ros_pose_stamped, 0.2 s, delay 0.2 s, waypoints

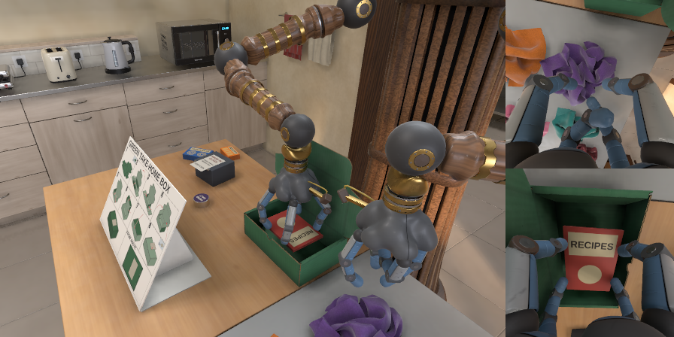R 572 -22 888, 0 0 -100, 67 -74 0, 113, tips 0 -68 178, 67 17 178, 12 65 178, -65 -15 178. L 646 286 981, -1 1 -100, -69 -73 0, 0, tips 0 45 179, 45 0 179, 0 25 114, -5 0 175. Base. Camera 1117 470 1487, -55 -67 -50, -77 64 -1
right_pose: {position: {x: 0.5719, y: -0.0222, z: 0.8878}, orientation: {x: -0.933, y: -0.359, z: 0.001, w: 0.001}}
right_gripper: {position: 0.1132}
right_thumb: {thumb_x: 0.0000, thumb_y: -0.0678, thumb_z: 0.1780}
right_index: {index_x: 0.0671, index_y: 0.0167, index_z: 0.1779}
right_middle: {middle_x: 0.0117, middle_y: 0.0651, middle_z: 0.1780}
right_ring: {ring_x: -0.0648, ring_y: -0.0149, ring_z: 0.1775}
left_pose: {position: {x: 0.6457, y: 0.2864, z: 0.9809}, orientation: {x: -0.929, y: 0.369, z: 0.007, w: 0.004}}
left_gripper: {position: 0.0000}
left_thumb: {thumb_x: 0.0000, thumb_y: 0.0449, thumb_z: 0.1787}
left_index: {index_x: 0.0448, index_y: -0.0002, index_z: 0.1789}
left_middle: {middle_x: 0.0003, middle_y: 0.0253, middle_z: 0.1141}
left_ring: {ring_x: -0.0049, ring_y: -0.0004, ring_z: 0.1753}
base: {forward: 0.0000, left: 0.0000, turn_left: 0.000}

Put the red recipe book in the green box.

right_pose: {position: {x: 0.5722, y: -0.0222, z: 0.8330}, orientation: {x: -0.933, y: -0.360, z: 0.000, w: 0.001}}
right_gripper: {position: 0.0983}
right_thumb: {thumb_x: 0.0000, thumb_y: -0.0410, thumb_z: 0.1717}
right_index: {index_x: 0.0279, index_y: -0.0002, index_z: 0.1676}
right_middle: {middle_x: 0.0001, middle_y: 0.0290, middle_z: 0.1677}
right_ring: {ring_x: -0.0291, ring_y: 0.0000, ring_z: 0.1677}
left_pose: {position: {x: 0.6459, y: 0.2862, z: 0.9807}, orientation: {x: -0.929, y: 0.369, z: 0.006, w: 0.004}}
left_gripper: {position: 0.0001}
left_thumb: {thumb_x: 0.0000, thumb_y: 0.0459, thumb_z: 0.1796}
left_index: {index_x: 0.0454, index_y: -0.0003, index_z: 0.1789}
left_middle: {middle_x: 0.0010, middle_y: 0.0254, middle_z: 0.1138}
left_ring: {ring_x: -0.0047, ring_y: -0.0018, ring_z: 0.1753}
base: {forward: 0.0002, left: 0.0000, turn_left: 0.000}
